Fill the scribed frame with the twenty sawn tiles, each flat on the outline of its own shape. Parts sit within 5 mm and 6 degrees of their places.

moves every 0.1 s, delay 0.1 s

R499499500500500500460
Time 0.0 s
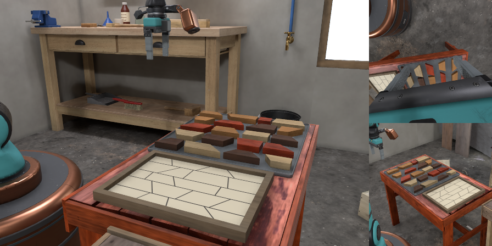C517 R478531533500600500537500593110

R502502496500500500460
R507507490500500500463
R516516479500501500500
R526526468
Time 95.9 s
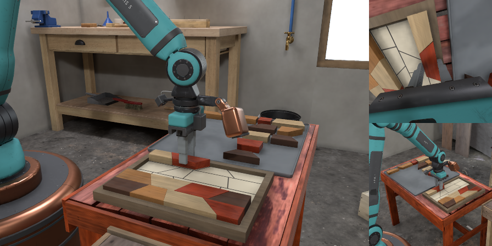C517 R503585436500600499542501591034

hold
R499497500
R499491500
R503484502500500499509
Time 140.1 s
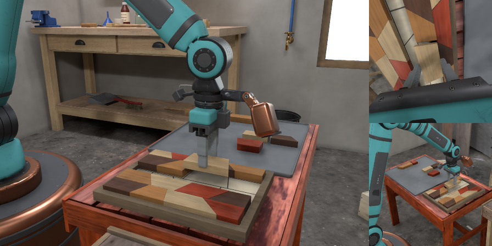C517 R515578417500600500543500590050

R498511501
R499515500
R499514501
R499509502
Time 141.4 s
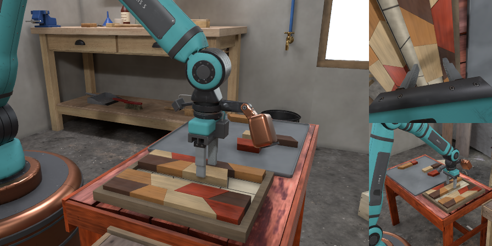C517 R515584418500600500543500590058

R500496500
R500490500
R502481504500500500509
R507474511
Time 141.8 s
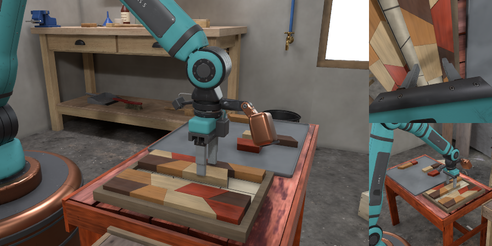C517 R515582418500600500543500590058

R516473524
R527477539
R536483552
R543489561
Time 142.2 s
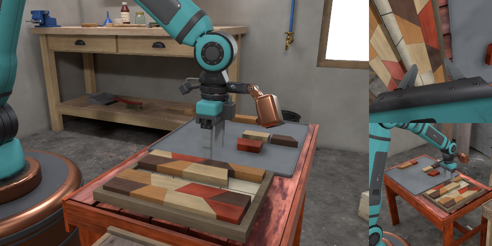C517 R520574426500600500543500590067

R545494566
R547496568
R546499567500501499500
R545503564
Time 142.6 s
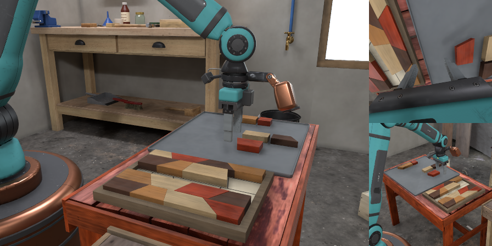C517 R535572448499600500543501590067

R538510555
R530518543
R519522528
R510520514
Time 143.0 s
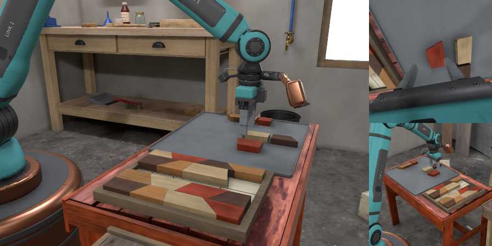C517 R547576465500600499543501590067

R503514505
hold
hold
hold
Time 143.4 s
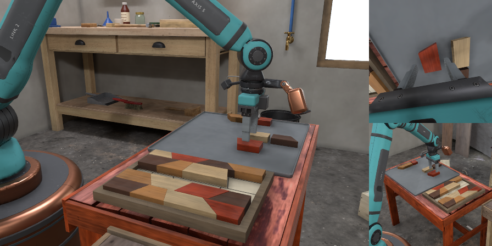C517 R549581468500600500543500590067

R499499500
hold
R499500500
R499505500
R499510500
R499513500
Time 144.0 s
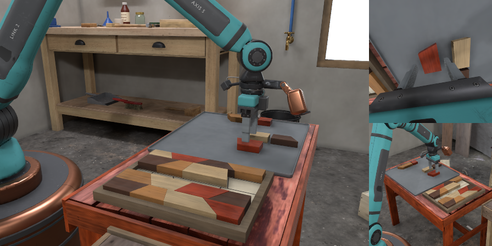C517 R549582468500600500543500590067

R499511499500499500489
R499507499
hold
hold
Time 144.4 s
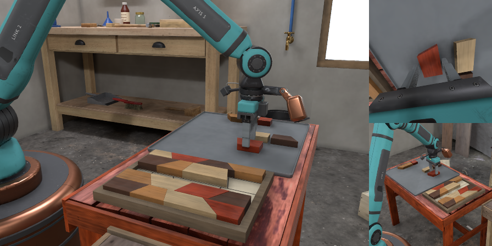C517 R548586468500600500543500590056

R500499500500500500484
hold
hold
R499499500
R499498500
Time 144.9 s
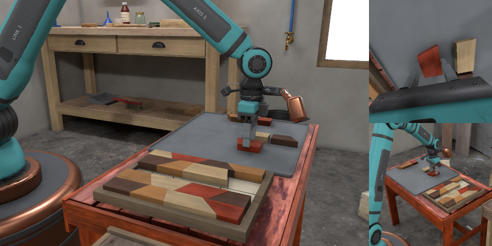C517 R549586468500600500543500590050

R499493500
R499487500
R499480499
R498476498
R497473490
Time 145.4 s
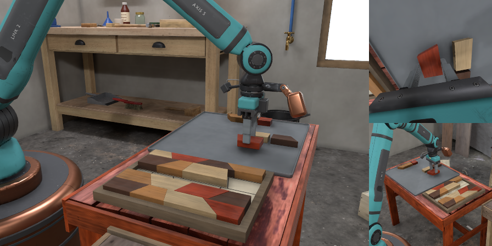C517 R549583468500600500543500590050

R494472480
R490474461
R485479444
R482485429
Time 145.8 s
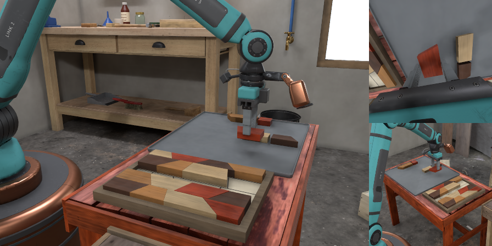C517 R547574460500600500543500590050

R480488422
R479491419
R479494418
R479497421
